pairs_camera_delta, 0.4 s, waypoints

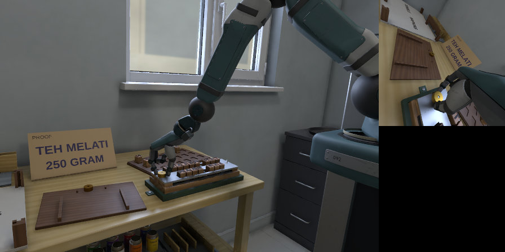R -87 143 775, -5 98 20, -93 -12 35, 11, tips 9 28 125, 20 63 125, 6 45 70. Base. Camera 365, 5 -98 -20

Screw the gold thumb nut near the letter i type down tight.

position x=+1 y=+0 z=+0 rotation rx=-0.1 ry=-0.1 rz=+0.0 grip=+3 thumb thumb_x=+6 thumb_y=-4 thumb_z=+0 index index_x=-5 index_y=+5 index_z=+0 middle middle_x=+0 middle_y=+0 middle_z=-1 | base forward=+0 left=+0 turn_left=+0.0
